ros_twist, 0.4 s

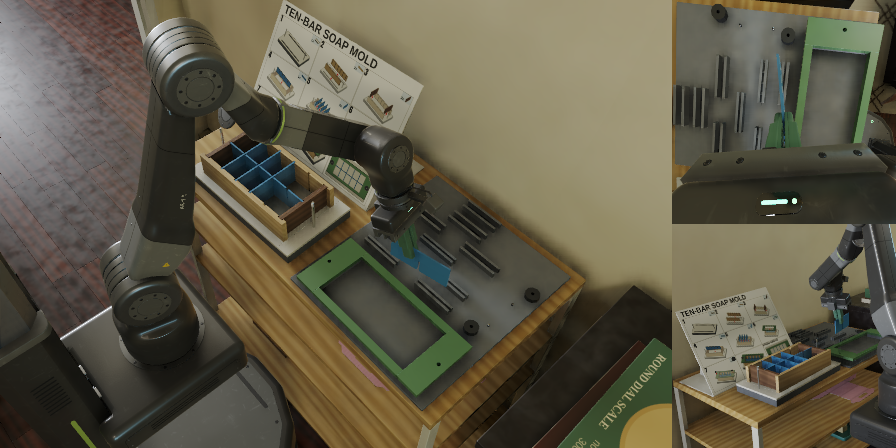R 484 -245 833, 6 -32 -95, -98 -20 0, 2. Base. Camera -101 -710 1824, 41 47 -78, 75 -66 0

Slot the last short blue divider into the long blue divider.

twist: {linear: {x: -0.044, y: 0.149, z: 0.056}, angular: {x: 0.05, y: 0.04, z: 0.74}}
gripper: {position: 0.000}
cmd_vel: {linear: {x: 0.000, y: 0.000}, angular: {z: 0.000}}
